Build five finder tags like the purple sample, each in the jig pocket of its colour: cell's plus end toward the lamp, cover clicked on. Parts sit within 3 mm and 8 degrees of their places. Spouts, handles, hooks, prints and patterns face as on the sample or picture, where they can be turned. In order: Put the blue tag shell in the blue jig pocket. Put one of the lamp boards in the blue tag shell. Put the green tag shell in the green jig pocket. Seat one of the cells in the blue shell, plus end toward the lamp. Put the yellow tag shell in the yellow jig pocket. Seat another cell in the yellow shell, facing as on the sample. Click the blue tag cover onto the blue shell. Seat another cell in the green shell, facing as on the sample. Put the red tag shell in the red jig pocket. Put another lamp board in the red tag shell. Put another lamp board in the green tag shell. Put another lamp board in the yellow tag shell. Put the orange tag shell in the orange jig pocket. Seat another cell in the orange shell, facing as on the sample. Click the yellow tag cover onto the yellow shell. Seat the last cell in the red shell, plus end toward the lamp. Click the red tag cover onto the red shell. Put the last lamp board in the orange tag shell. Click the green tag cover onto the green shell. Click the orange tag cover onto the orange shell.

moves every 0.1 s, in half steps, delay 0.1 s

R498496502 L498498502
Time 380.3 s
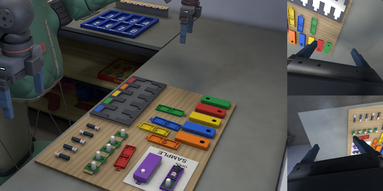C530 R437612427500600500532500595110e320602443 L548624577500600500532500595110e523587700

hold
R496498502
R496500502
R494502503
R494504501500502500500
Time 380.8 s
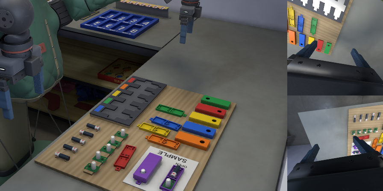C530 R436612427500600500532500595110e319603443 L548624577500600500532500595110e523587700

R494508501e502498500
R494508501502502498500e500494502
R492510501502502498500e498500500 L498496504
R492512499502504500500e502506498
R492516499502504500500e500508498
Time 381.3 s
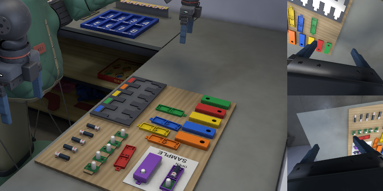C530 R435615426501600501534499594110e318606442 L548624577500600500532500595110e523586700

R492518499502504500500e500508498
R492518499504504498500e498510498
R492522499504504498500e500510498
R492524499504504500500
R494524501502504500500
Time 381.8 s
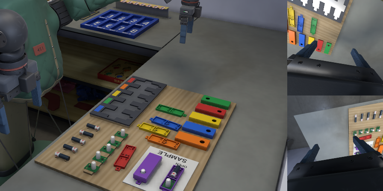C530 R434622425502600504538495593110e316611442 L548624577500600500532500595110e523587700

R496528502504504500500e503522494
R497530504504504498500e502520496
R499532506504504498500e502522496
R501532508504502500500e509532491
R503534508504502500500e515538488
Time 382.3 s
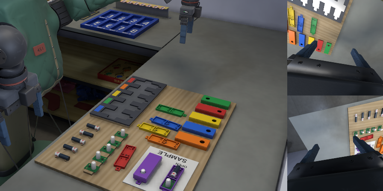C530 R434630426503600508540492591110e315616441 L548624577500600500532500595110e523587700

R505534509504502500500e515542488
R510534513504502498500e520552485
R512534515504502500500e526558483
R516534516504502500500e530558482
R519534520504500500500e528552485
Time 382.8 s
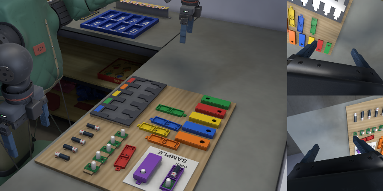C530 R437640428504599512542488590110e316624440 L548624577500600500532500595110e523587700

R521532522504500498500e532552484
R523530523504500500500e535550486
R525528525504500500500e538546483
R528530529e539544485
R530528531502498498500e541544487
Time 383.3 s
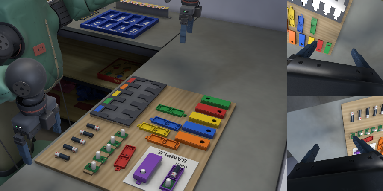C530 R444648433504599515542485589110e322632437 L548624577500600500532500595110e523587700

R532524532e543542487
R532520532502498500500e545536487 Le503502488
R534520534502498500500e547532488
R539520540502496500500e553532486
R544520547500494500500e557524487 Le503502488
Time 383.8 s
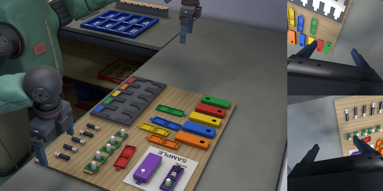C530 R452654441505599517540483590110e330638435 L547623577500600500532500595110e523586700

R542516545e553520488
R535508540498496500500e549514490
R535508540498496500500e549508492 Le507510487
R531508537498496500500e543504491
R533506540498496500500e547502490
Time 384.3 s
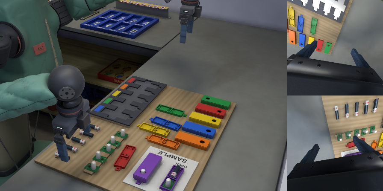C530 R462659451503599515537485592110e340640433 L548624577500600500532500595110e523587700

R531502539496496500500e547500492
R531500539496496500500e547498492
R529500537496496500500e545496493
R527500537496496500500e544496495
R524498535496496500500e542492497 L498498502e505506487
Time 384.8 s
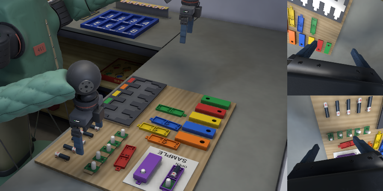C530 R470660460502599512533488593110e349639432 L548624577500600500532500595110e523586700

R522496532496498500500e540490499
R520494532494498501500e538488499
R518496530494496501500e536486500
R517496528494496501500e536484500
R515494524496498500500e534488500
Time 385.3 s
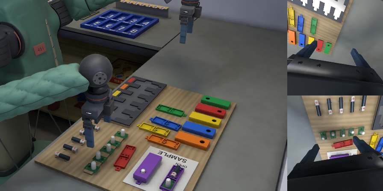C530 R476660467501600508531493595110e357635431 L548624577500600500532500595110e523587700

R513492525496498500500e532488500
R511494523496498500500e530488500
R511494521494498499500e526484501
R510494517e524486501
R508492517496500500500e524486501
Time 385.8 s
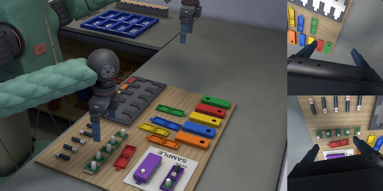C530 R479659472501600504530496595110e361631432 L548624577500600500532500595110e523587700

R506494515496500500500e522486501
R506494513496498500500e522490501
R505494511e522494501
R503496510498498500500e520494502
R501496508498500500500e512492501
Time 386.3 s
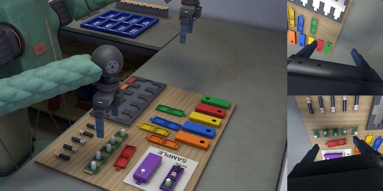C530 R481659475500600501529499596110e364628432 L548624577500600500532500595110e523586700

R501494506498500500500
R500494504498500500500
hold
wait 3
R497494504
hold
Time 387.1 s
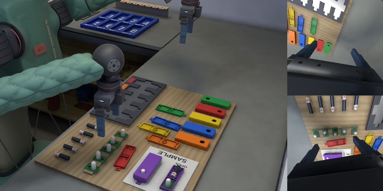C530 R481658475500600500529500596110e365627432 L548624577500600500532500595110e523587700

R497494504
hold
hold
L498500500500506500500
L495504495500514500460
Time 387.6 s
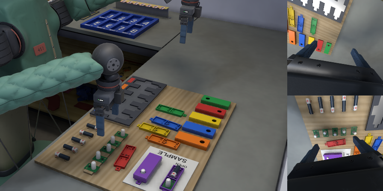C530 R481658476500600500529500596110e365627432 L548624577500600500533500594110e523587700

L491514479500536500460
L488524463500560500460e517530456
L482540448500586500460e521542443
L478554438500604500465e524552433
L476562432500612500500e523558427
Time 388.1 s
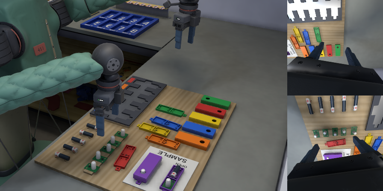C530 R481658476500600500529500596110e365627432 L544632566500600500580500560060e527594690

L478562432498616500500e521558425
L478562432498616500500e517558425
L478562434500614500500e515562424
L476564430500616500500e512564418
L476564430500616500500e508560418
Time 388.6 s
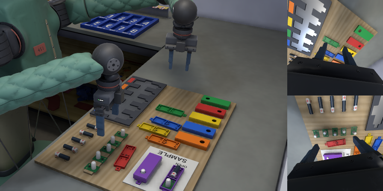C530 R481658476500600500529500596110e365627432 L539649548500600500593500464050e531607674

L476564430498616500500e503554425
L478562434498614500500e501556421
L478564432498616500500e497554424
L478564432498616498500e494552420
L478560434498612498500e491550425
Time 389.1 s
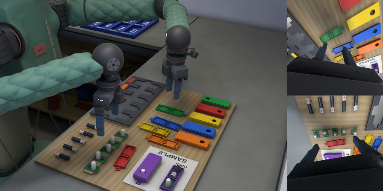C530 R481658476500600500529500596110e365627432 L534666530500600500518500402050e531619656

L478554438500604500500e489550423
L482548448500588500500e488542433
L488532463498566500500
L492520481498538498500
L495508493498518498500
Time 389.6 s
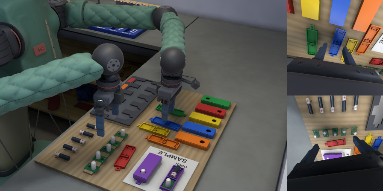C530 R481658476500600500529500596110e365627432 L530678517500600500452500413050e529627644

hold
L500496502500500500500
L500496502
hold
hold
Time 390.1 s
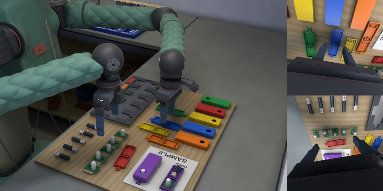C530 R481658476500600500529500596110e365627432 L530678517500600500450500414050e529627644

hold
L497494504
L497492506
hold
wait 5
L498504502
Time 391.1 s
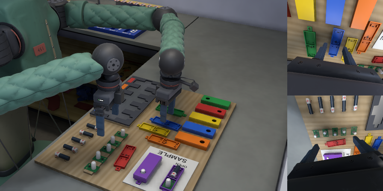C530 R481658476500600500529500596110e365627432 L530678517500600500450500413050e529627644

L498512502
L500522500
L500526500
L498524502
L498518502
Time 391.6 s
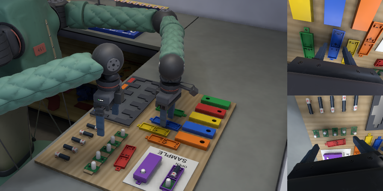C530 R481658476500600500529500596110e365627432 L530683517500600500450500413050e529630644

L498508502
L498504502
hold
hold
hold
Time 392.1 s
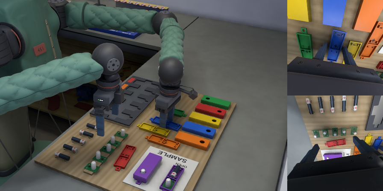C530 R481658476500600500529500596110e365627432 L530685517500600500450500413050e529632644

L498496502500500500478
hold
hold
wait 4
R500500502 L500490502500500500504
R500510502 L498482502
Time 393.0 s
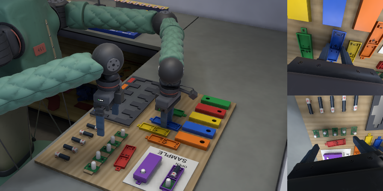C530 R481658476500600500529500596110e365627432 L530685517500600500450500413035e529631644

R500528502 L496464502500494500500e495484489
R498544502e504514500 L491448505500486500500
R498554502 L481442506500462500500
R498552504500500498460 L467448510500438500500
R498540504500500498460 L455470513500414500500
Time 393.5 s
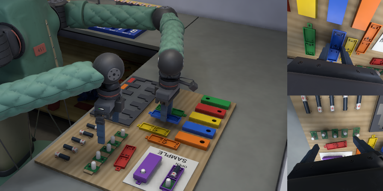C530 R481668475500600500529500596110e364630432 L527675518500600500466500406035e529624645

R500520504500500500460 L449486514500402500500e498492498
R500504502500500500460 L445496515500398500500e497490494
R500498502500500500460 L445496515500398500500e497490494
R498496502500500500460 L447494512500398500500e497494492
R498496502500500500460 L447496512500396500500e497496492
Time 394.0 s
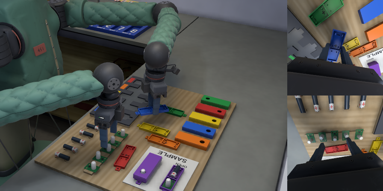C530 R481672476500600500529500596070e364631432 L514673521500600500549500413035e529620647

R498496502500500500460 L447498512500396500500e497494492
R500496502500500500461 L445496515500396500500e497492494
L447496514500398500500e497492494
L447496514500398500500e495486491
L449498512500400502500e495486491
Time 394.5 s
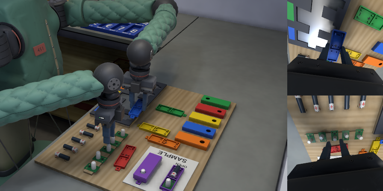C530 R481673476500600500529500596028e364631432 L501673524500600500599500485035e528615647

L447496514500396502500e495486491
L445496515500394500500e495484493
L445500515500396500500e493480489
L449510512500404500500
R498496502 L457516511500416500500
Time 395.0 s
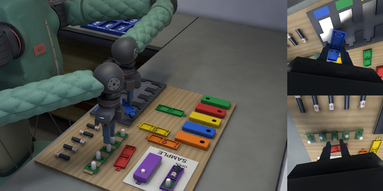C530 R481673476500600500529500596028e364631432 L488673527500600500573500568035e527609646

L471524510500442500500
L485524506500468500500
L494516503
L498506502
hold
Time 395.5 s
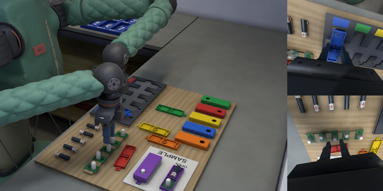C530 R481673476500600500529500596028e364631432 L483679527500600501544500590035e527610645

L498498504
hold
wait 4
R498506502 L498502502498498500500
R498514502 L498506502
R498524502 L500508502
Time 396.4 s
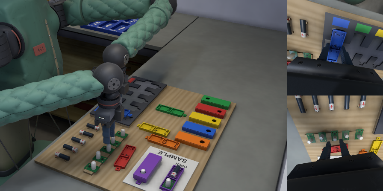C530 R481674476500600500529500596028e364631432 L483680528500600500543500590035e527611645

R498530502 L500508500
R498530502 L498508500
R498522502 L498508502
R500512502498500498500 L498506504
R500504504
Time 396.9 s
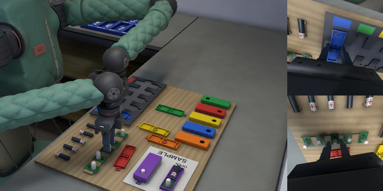C530 R481681476500600500529500596028e363633432 L483683527500600500543500590035e527612645

L498500502
hold
hold
R498496500500500500480 L498500502500500500510
L498500502500500500509
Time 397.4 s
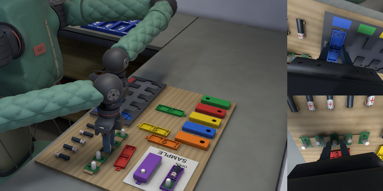C530 R481682476500600500529500596028e363634431 L483683528500600500543500590036e527612645

hold
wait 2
R498496504500500500495
R498494504 L498494502
R498488502 L498488502
R500476504 L502476502e498492496
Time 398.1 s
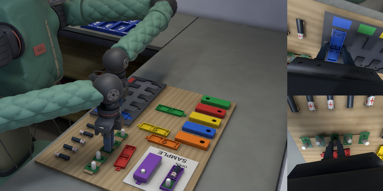C530 R481681476500600500529500596013e363633432 L483682528500600500543500590044e527612645

R501458508 L509460505e496482500
R503450526e522482501 L529454509500500500506
R508452547 L556458517
R513464573 L589472523
R520482596 L614486529
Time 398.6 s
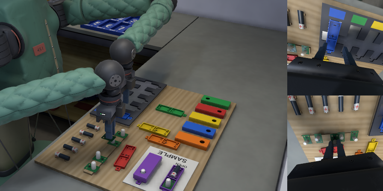C530 R482671484500600500529500596013e369629432 L494674530500600500543500590050e528608652

R524494614 L629494531e513518545
R523498622e590486513 L635496534e511514543
R520498618e588484516 L627498533500500498500
R520502614 L612504529
R518510597 L587512522
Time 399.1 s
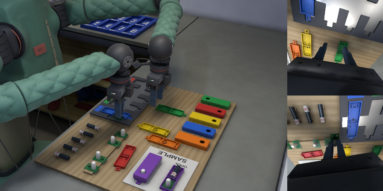C530 R488671513500600499529501596013e390626435 L526674538499600500543500590050e531611664

R513518573 L556520515
R507518545 L529520509
R503512524 L508510503
R499504510 L500502502
hold
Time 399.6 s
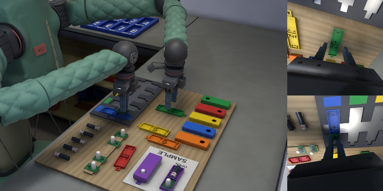C530 R491675524500600500529500596013e400627438 L534678539500600500543500590050e532614666

R498498502
L498498502
hold
hold
hold
L498496500
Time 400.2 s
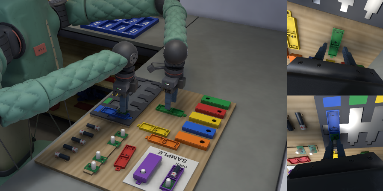C530 R491676524500600500529500596013e400627438 L534678540500600500543500590050e532615666

hold
hold
L498498502
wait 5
R498502502 L498502502
R498508502 L498510502
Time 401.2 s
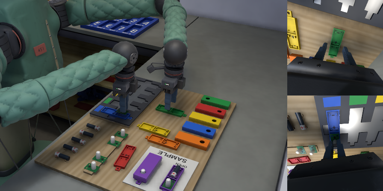C530 R491676524500600500529500596013e399627438 L534678539500600500543500590050e532615666

R498510502500498498500 L498520502
R498510502 L498524504
R498508502 L498522504
R498508502 L498516502e501512492
R498506502 L498510502
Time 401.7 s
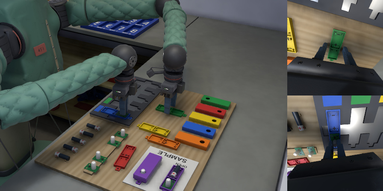C530 R491679524501600500528500596013e399628437 L534684540500600500543500590050e532618666

R498504502 L498504502
hold
L500498502
hold
hold
R498498502500500500510 L498496502500500500478
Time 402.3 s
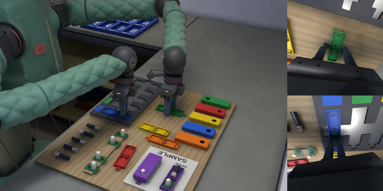C530 R490680524501600500528500596013e399628437 L534686539500600500543500590050e532618666

hold
hold
hold
hold
R500492504 L498490502
R500486504 L498482502
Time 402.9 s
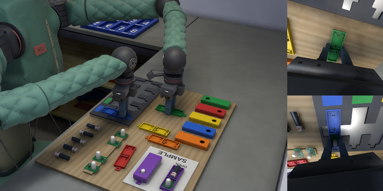C530 R490680524501600500528500596023e399628437 L534685539500600500543500590035e532618666

R498474502 L496464502
R498464502 L492450503500500500504
R496466500 L478444505
R491476495500502500505e496492500 L462452505
R477486475500504500500e469498492 L442468505e495482493
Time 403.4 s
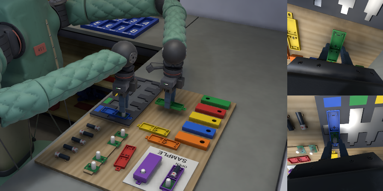C530 R490674524501600500528500596023e398626437 L531676540500600500543500590035e532613666

R458494453500506500500e438508483 L426484507
R433498426500508500500e398518476 L408492507
R414496406500510500500e370520477 L400496508
R403496393500512500500e353524483 L398498510
R403498393498512502500e352524490 L402500510
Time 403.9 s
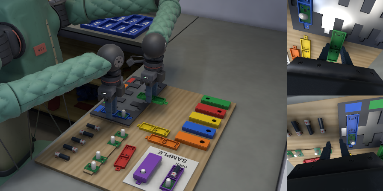C530 R475673506501600500534499594028e369629432 L510673541500600500543500590035e530608665

R405502395498512502500 L412506509
R407506396500510502500 L422514507
R423514417500508500500 L444522507
R442516436498508500500 L462526505
R467514464 L480520504
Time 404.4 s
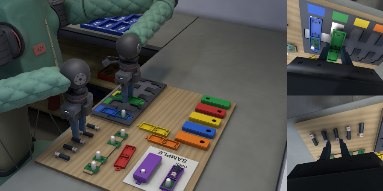C530 R453676481501600500542499591028e336635434 L491677542500600500543500590035e530609662

R486508486 L493512505
hold
hold
R498496502
hold
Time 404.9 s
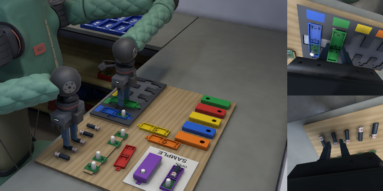C530 R450678477500600500544500590028e333636434 L490679542500600500543500590035e530610661

L498498502
R498502502 L498502502
R498510502 L500506502
R498520502 L500508502
R500524502 L498508502
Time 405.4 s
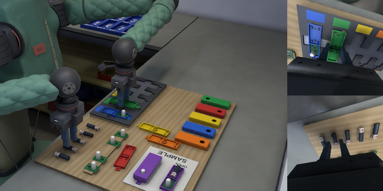C530 R450679477500600500544500590028e332636434 L490681542500600500543500590035e530611661

R500522502 L498508502
R498518502 L498506502
R498510502 L498504502
R498504502 L498502502
hold
